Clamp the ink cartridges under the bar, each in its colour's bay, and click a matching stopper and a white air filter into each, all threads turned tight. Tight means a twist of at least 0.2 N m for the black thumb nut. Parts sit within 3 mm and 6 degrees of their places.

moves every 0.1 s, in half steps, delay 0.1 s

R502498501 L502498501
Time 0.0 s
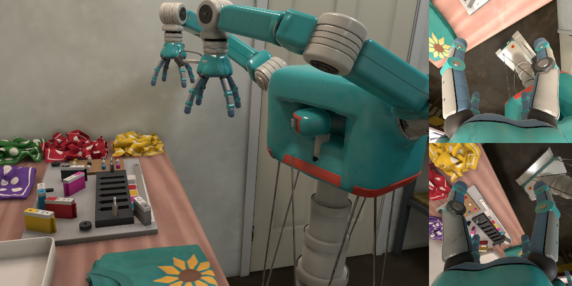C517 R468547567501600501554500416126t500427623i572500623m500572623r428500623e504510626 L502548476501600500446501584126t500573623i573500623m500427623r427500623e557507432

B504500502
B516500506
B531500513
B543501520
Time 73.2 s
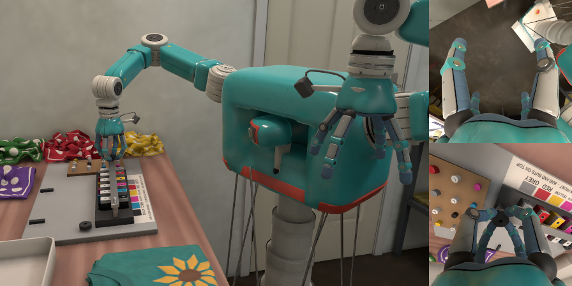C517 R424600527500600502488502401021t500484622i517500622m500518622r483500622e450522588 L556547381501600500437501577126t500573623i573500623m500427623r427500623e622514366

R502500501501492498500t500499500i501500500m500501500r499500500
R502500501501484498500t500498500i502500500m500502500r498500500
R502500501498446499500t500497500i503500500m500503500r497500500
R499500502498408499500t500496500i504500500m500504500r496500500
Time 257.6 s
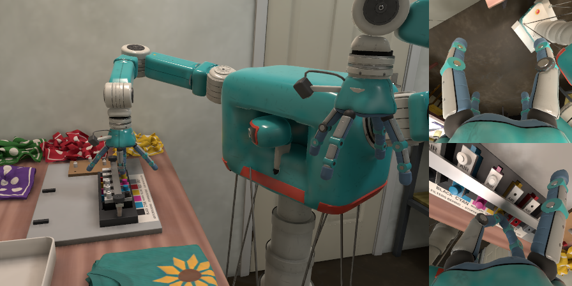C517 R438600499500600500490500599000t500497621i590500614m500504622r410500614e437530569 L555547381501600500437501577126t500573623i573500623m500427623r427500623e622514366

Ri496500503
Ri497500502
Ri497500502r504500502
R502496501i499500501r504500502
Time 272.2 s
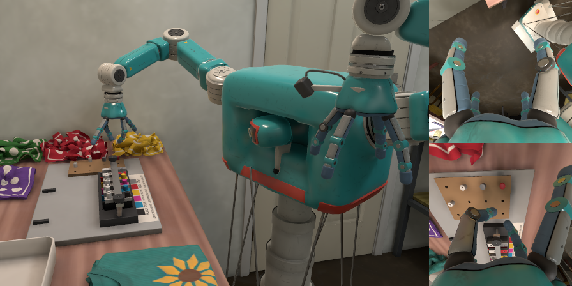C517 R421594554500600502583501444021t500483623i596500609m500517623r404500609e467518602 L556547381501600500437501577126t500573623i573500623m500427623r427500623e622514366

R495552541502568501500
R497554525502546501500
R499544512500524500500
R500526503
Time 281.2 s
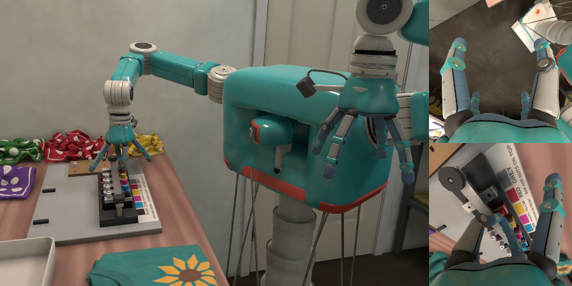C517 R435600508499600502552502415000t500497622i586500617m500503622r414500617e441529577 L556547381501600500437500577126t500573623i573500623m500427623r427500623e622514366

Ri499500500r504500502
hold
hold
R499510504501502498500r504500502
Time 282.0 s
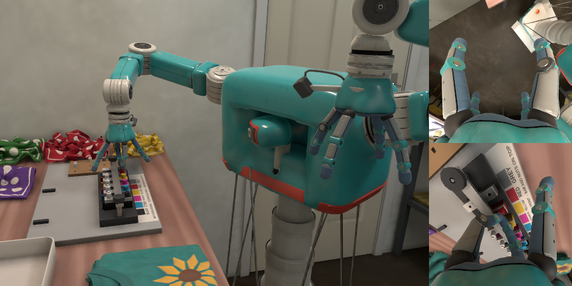C517 R435599508500600502552502415000t500497622i581500620m500503623r422500621e441529577 L556547381501600500437501577126t500573623i573500623m500427623r427500623e622514366

hold
hold
Rr502500501
R499488502t500524479i502500499m500465463r499500500
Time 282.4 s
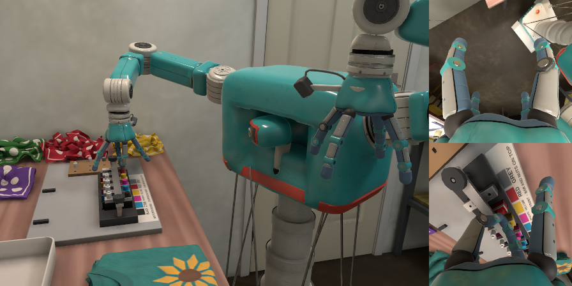C517 R435599509500600502552502415000t500497622i581500620m500503623r423500621e441529577 L556547381501600500437501577126t500573623i573500623m500427623r427500623e622514366

R498474503t500509490i509500494m500481482r491500495
R477470518t500491499i514500490m500506497r488500493
R444478541499502502500t500484501i510500492m500517501r484500489
R417488561500506500500r489500492
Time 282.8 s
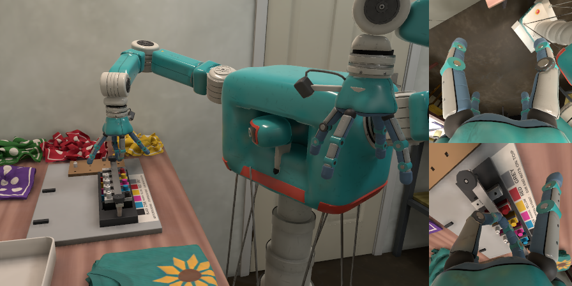C517 R432595511500600502552502415000t500492620i589500614m500504620r415500617e442527579 L556547381501600500437501577126t500573623i573500623m500427623r427500623e622514366

R406494571500508500500t500492502i505500495r492500493
R403498571502508501500t500498501i505500496m500505502
R403498571502508501500m500501501r497500498
R403502571500508500500t500501500m500499500r499500499
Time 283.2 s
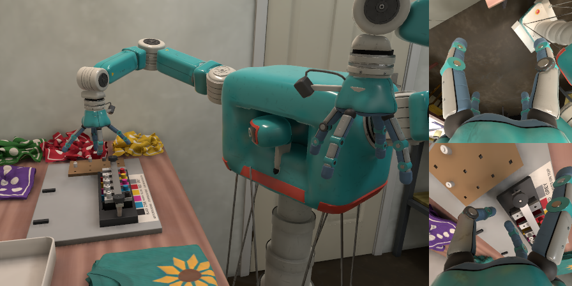C517 R412594526500600502547502412025t500481623i595500609m500519623r405500609e447526586 L556547381501600500437501577126t500573623i573500623m500427623r427500623e622514366

R406510571500508500500
R420526561502508501500t500501500e491510491
R440544543500506503500t500501500r499500500e486512485
R464550526500504503500m500499500
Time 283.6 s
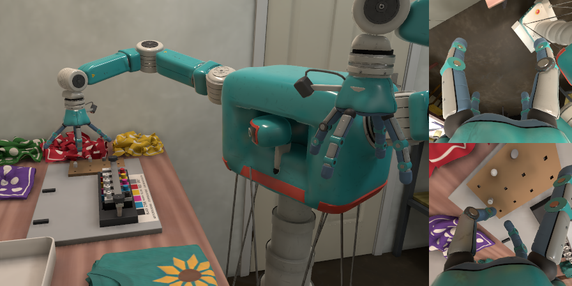C517 R393598540501600502542502409023t500482623i596500609m500518623r405500609e446528585 L556547381501600500437501577126t500573623i573500623m500427623r427500623e622514366

R484548513t500501500
R495530504m500499500
R500512500
hold
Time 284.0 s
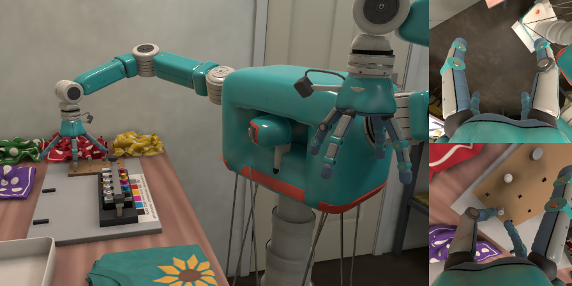C517 R389607543500600503541502409021t500483623i596500609m500517623r404500608e444531583 L556547381501600500437501577126t500573623i573500623m500427623r427500623e622514366

hold
R502498501
hold
R502502501
R502510501
R502518501
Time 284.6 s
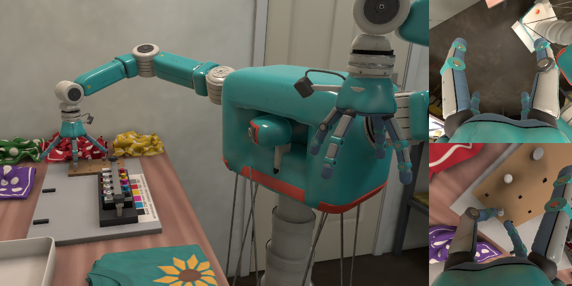C517 R390608543500600503541503409021t500483623i596500609m500517623r404500608e444531583 L556547381501600500437501577126t500573623i573500623m500427623r427500623e622514366

R502520501
R502514501
R500506500
R500500500
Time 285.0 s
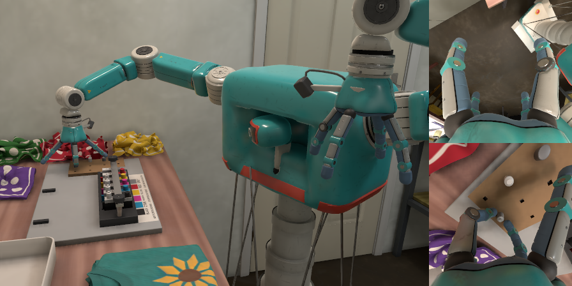C517 R390611543500600503541503409021t500483623i596500609m500517623r404500608e443533583 L556547381501600500437501577126t500573623i573500623m500427623r427500623e622514366

hold
hold
R502496501498496499500t500504500m500495500
R502496501498494499500
R500498500500496500500t500504500m500495500
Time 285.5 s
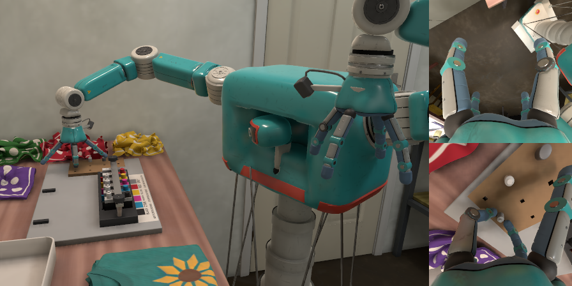C517 R390612543500600502542502409019t500484623i596500609m500516623r404500608e443533583 L556547381501600500437501577126t500573623i573500623m500427623r427500623e622514366

R500498500t500504501m500494500
Rt500504501m500494500
Rt500505500m500496500
Rt500508495i498500501m500488493r502500501
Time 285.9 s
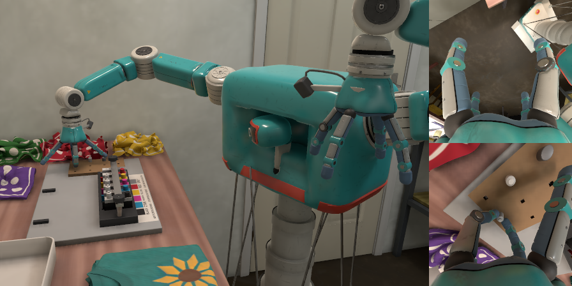C517 R390612543500600502543502410009t500488624i596500609m500511624r404500608e443533583 L556547381501600500437501577126t500573623i573500623m500427623r427500623e622514366

Rt500515489i496500504m500476483r504500503
Rt500521484i495500504m500469474r505500504
Ri495500504m500471476r505500504
R502488501i495500504m500471477r505500504
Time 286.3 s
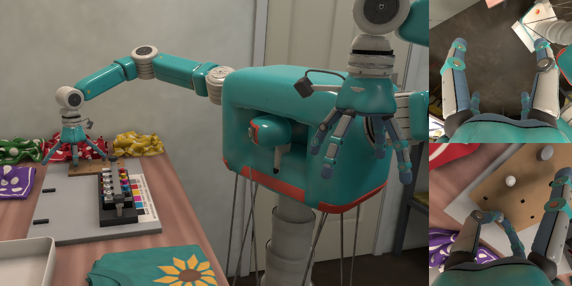C517 R390612543500600502543502410006t500490623i593500611m500509623r407500611e443533583 L556547381501600500437501577126t500573623i573500623m500427623r427500623e622514366

R502474501i495500504r505500504
R504450498i494500504r506500504
R507426493
R523426477i495500503r506500503
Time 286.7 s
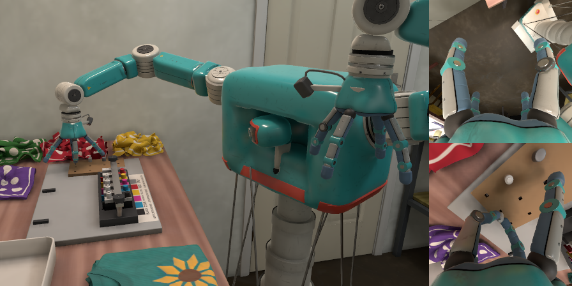C517 R390606543500600502543502410006t500490622i587500616m500509623r413500616e444531584 L556547381501600500437501577126t500573623i573500623m500427623r427500623e622514366

R548446453i494500503r506500503
R567470433r506500503
R578486421i495500502r505500503
R580494415i495500502r504500502
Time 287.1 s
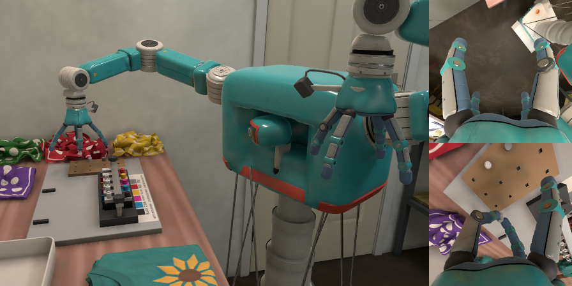C517 R399595533500600502543502410006t500490622i580500620m500509623r420500619e446527585 L556547381501600500437501577126t500573623i573500623m500427623r427500623e622514366

R582498416
R581500417e478502465
R577500422e476504458
R561508438e478508462
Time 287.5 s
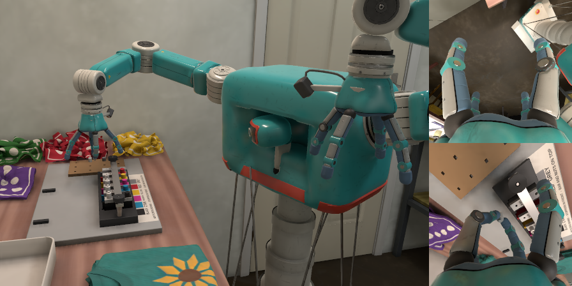C517 R416595515499600502543503410006t500490622i576500621m500509623r424500621e442528579 L556547381501600500437501577126t500573623i573500623m500427623r427500623e622514366

R538520463e484512474
R518520486e492510487
R505510496e498502496
L502496501
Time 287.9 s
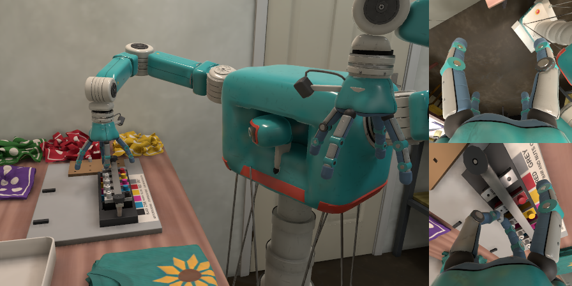C517 R425598505499600503543503410006t500490622i576500621m500509623r424500621e439530573 L556547381501600500437501577126t500573623i573500623m500427623r427500623e622514366

hold
hold
R502502501
R502508501
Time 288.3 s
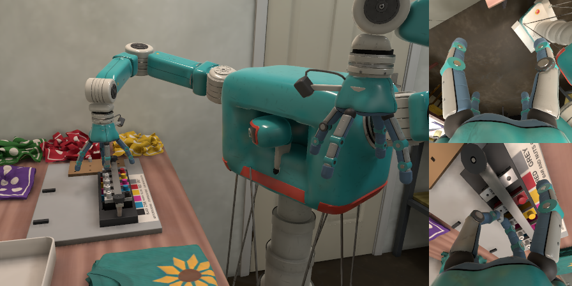C517 R425599505499600502543502410006t500490622i576500621m500509623r424500621e439529573 L556547381501600500437501577126t500573623i573500623m500427623r427500623e622514366

R502512501
R502512501
hold
hold
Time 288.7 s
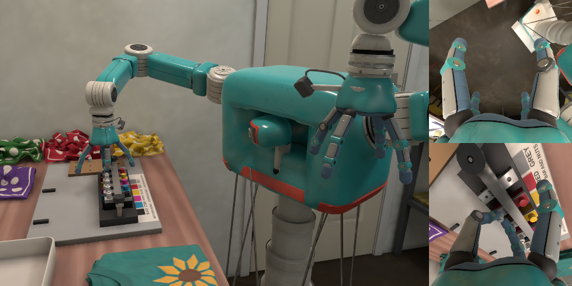C517 R425601505499600502543502410006t500490622i576500621m500509623r424500621e438530573 L556547381501600500437501577126t500573623i573500623m500427623r427500623e622514366

hold
Rt500511494m500483490
Rt500501500m500499500
Rt500498500m500501500
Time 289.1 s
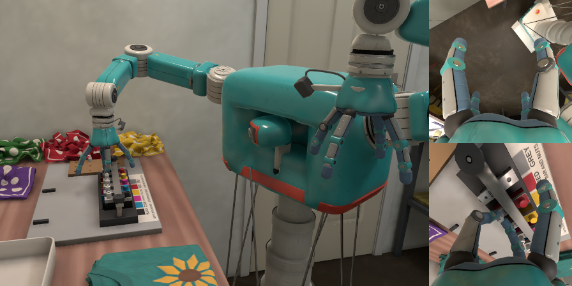C517 R425602505499600502543502410007t500490623i576500621m500510623r424500621e438531573 L556547381501600500437501577126t500573623i573500623m500427623r427500623e622514366

R502498501t500497499m500502499
Rt500497499m500503499
Rt500495500i506500497m500506500r494500497
R500498500i511500494m500506500r487500493
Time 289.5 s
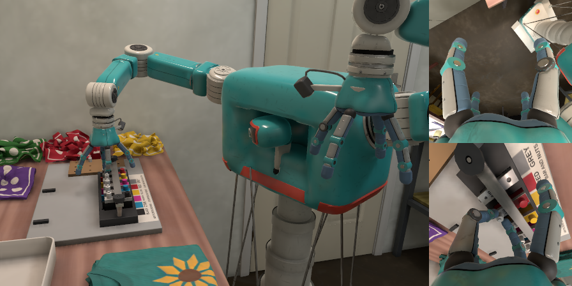C517 R425602505499600502543502410013t500486622i576500621m500513623r424500621e438531573 L556547381501600500437501577126t500573623i573500623m500427623r427500623e622514366

Ri515500491m500504500r486500492
Ri513500492r488500492
Ri510500493r492500494
R502498501i506500495r494500495
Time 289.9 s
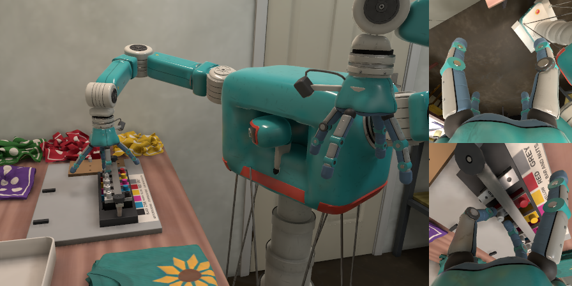C517 R425602505499600502543502410021t500482623i591500612m500517623r409500613e438531573 L556547381501600500437501577126t500573623i573500623m500427623r427500623e622514366

hold
R502494501i502500498
R502486501
R500478500
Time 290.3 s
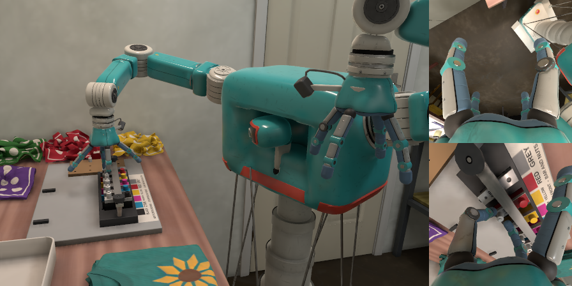C517 R425601505499600502543502410022t500482623i595500609m500517623r404500609e438531573 L556547381501600500437501577126t500573623i573500623m500427623r427500623e622514366

R499476502
R499482502
hold
hold
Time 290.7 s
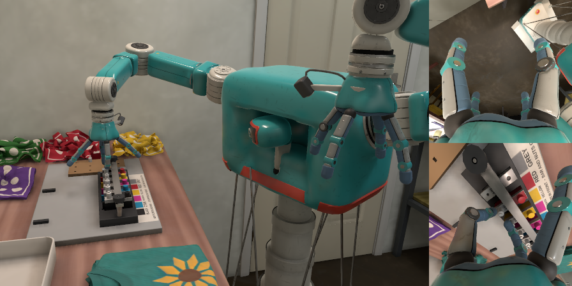C517 R425598505499600502543502410022t500482623i596500609m500517623r404500609e439529573 L556547381501600500437501577126t500573623i573500623m500427623r427500623e622514366

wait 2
Rt500503500m500496500
R502500504t500504500
Rt500504500m500495500
R502498501t500504500m500495500
Rt500504500m500495500
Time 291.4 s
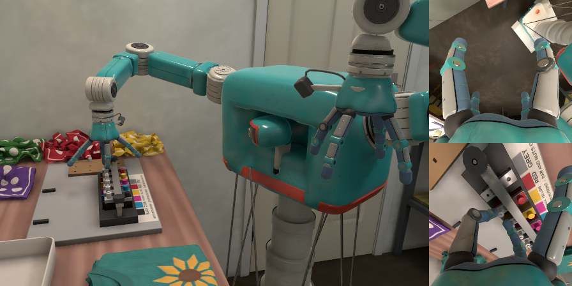C517 R425598506499600502543502410015t500486623i596500609m500514623r404500609e439529573 L556547381501600500437501577126t500573623i573500623m500427623r427500623e622514366

Rt500504500m500495500
R502498501t500504500m500495500
R502500501t500504500m500495500
Rt500504500m500494500
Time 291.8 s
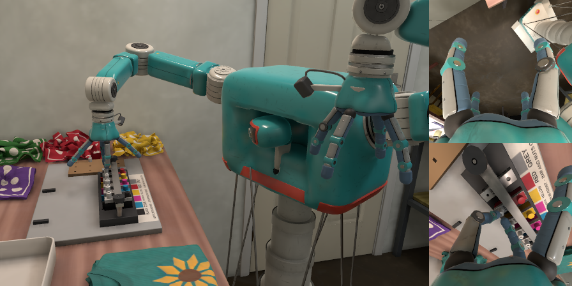C517 R425598505499600502543502410004t500491623i596500609m500509623r404500609e439529573 L556547381501600500437501577126t500573623i573500623m500427623r427500623e622514366

R500502500t500504500
R500504500t500501500m500497499
R500506503t500509495i498500502m500485491r502500501
R499512504501500498500t500505497i495500504m500493496r505500504
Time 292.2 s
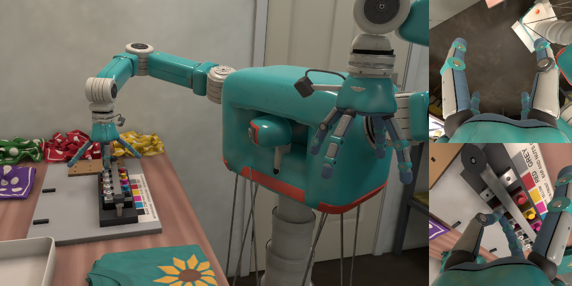C517 R425598505499600502543502410000t500494624i596500609m500504624r404500609e439530573 L556547381501600500437501577126t500573623i573500623m500427623r427500623e622514366

R498516506t500515491m500479485r505500504
R499522509t500525480i495500504m500466468r505500504
R499528509504502498500t500530473i495500504m500462457r505500504
R499532509t500529474i494500504m500462458r506500504
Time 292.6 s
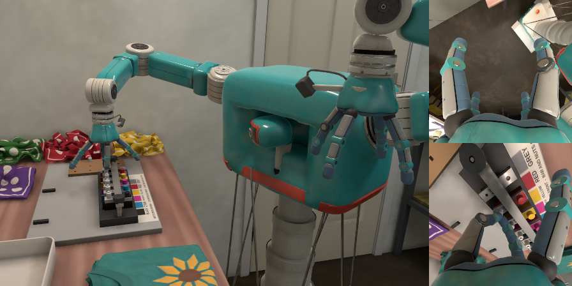C517 R425599505500600502543502410000t500495622i591500612m500503622r409500613e439530573 L556547381501600500437500577126t500573623i573500623m500427623r427500623e622514366

R496534512t500528475i494500504r506500504
Ri494500504r506500504
Ri494500503r506500503
Ri494500503r506500503
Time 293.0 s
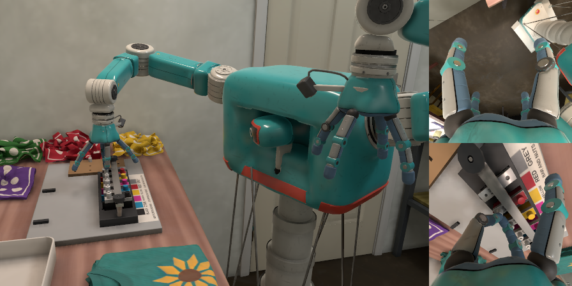C517 R425599505500600502543502410000t500496622i584500617m500503622r416500617e438530573 L557547381501600500437500577126t500573623i573500623m500427623r427500623e622514366

Ri494500503r505500503
R496532512r505500502
R499512509503500500500i496500502r504500502
R498492506
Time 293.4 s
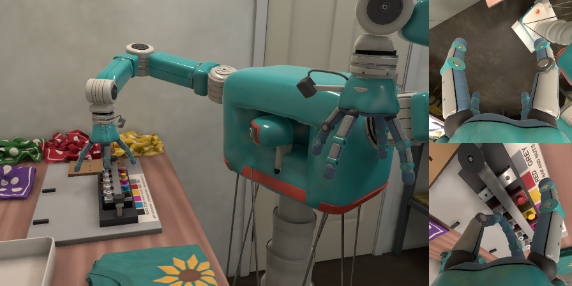C517 R425599505500600502543502410000t500496622i578500621m500503622r422500621e438530573 L557547381501600500437500577126t500573623i573500623m500427623r427500623e622514366

R498488506500500500500
R499488504
Rt500526477
Rt500527476m500461457
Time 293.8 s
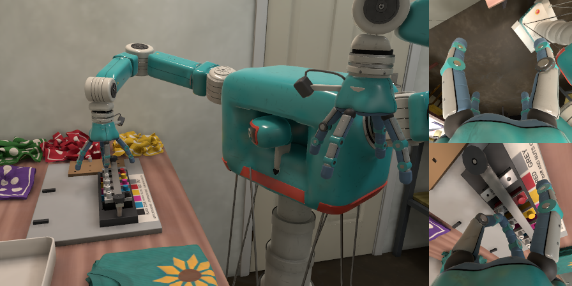C517 R425598506500600502543502410000t500497621i575500622m500503623r425500622e439530574 L556547381501600500437501577126t500573623i573500623m500427623r427500623e622514366

hold
hold
R501482506t500524479i502500499m500464462r498500499
R497468515t500510491i509500495m500481483r490500495
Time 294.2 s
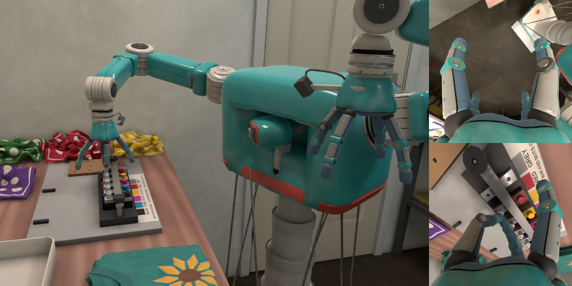C517 R425598505500600502543502410000t500497621i575500622m500503623r425500622e439530573 L556547381501600500437501577126t500573623i573500623m500427623r427500623e622514366

R485472548500502500500t500492499i514500492m500505497r488500494
R474482585502504501500t500485501i516500490m500516501r486500491
R468492607500508500500i513500491r490500493
R465496615500510500500
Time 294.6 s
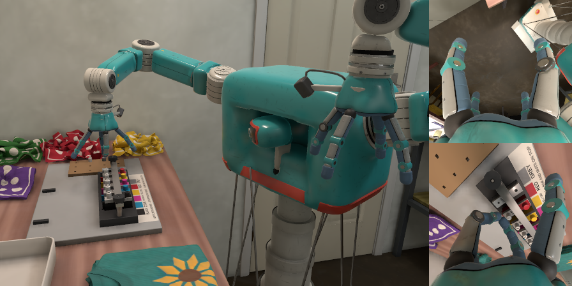C517 R422593516500600503542503409004t500490621i588500615m500507620r412500615e444526582 L556547381501600500437501577126t500573623i573500623m500427623r427500623e622514366

R464498617500510500500m500505501
R465500615500510500500t500500501i502500498m500501500r497500497
R465510615502510501500r497500497
R468522605502508501500r497500497
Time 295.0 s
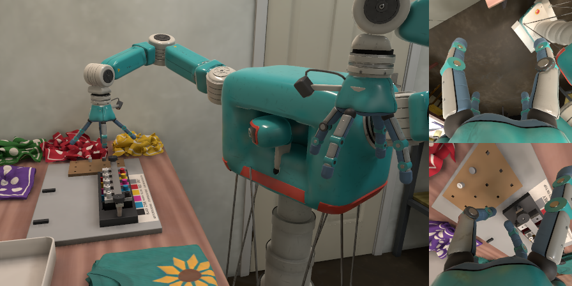C517 R414593540500600502535502406024t500481623i595500609m500518623r407500612e457522595 L556547381501600500437501577126t500573623i573500623m500427623r427500623e622514366

R476540576500506500500t500501500r498500498
R485554548500506500500t500501500m500499500
R491556526r498500498
R497544510r498500498
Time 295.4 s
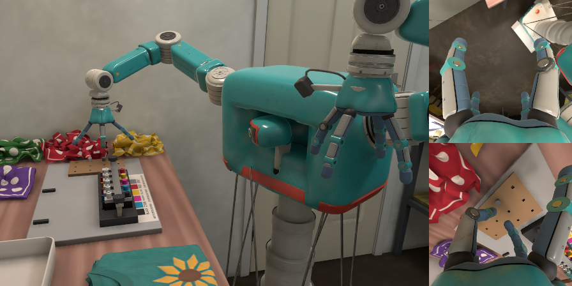C517 R409601558500600502530502405022t500482623i596500608m500518623r409500613e461521599 L556547381501600500437501577126t500573623i573500623m500427623r427500623e622514366

R500522503
Rr497500497
R501498498
Rr496500496
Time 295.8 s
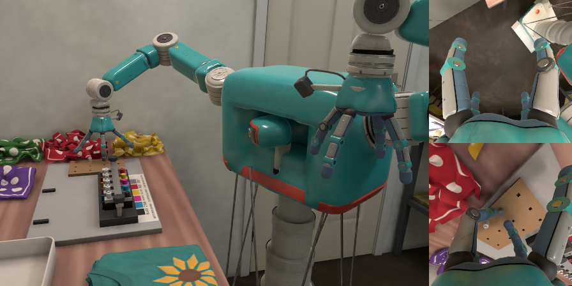C517 R409607559500600503529502404021t500483623i596500608m500517623r410500614e460522598 L556547381501600500437501577126t500573623i573500623m500427623r427500623e622514366

hold
R502498501
R502504501
R502512501
R500518500500502500500
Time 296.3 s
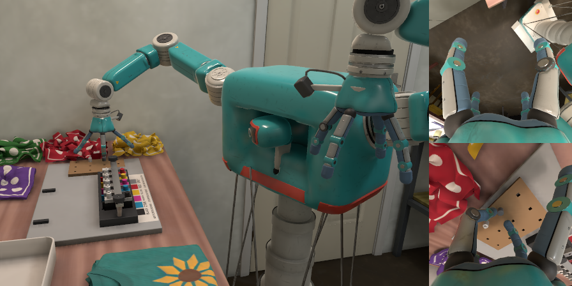C517 R409608559500600503530503404021t500483623i596500608m500517623r410500614e459522598 L556547381501600500437501577126t500573623i573500623m500427623r427500623e622514366

R500518500
R500514500
hold
hold
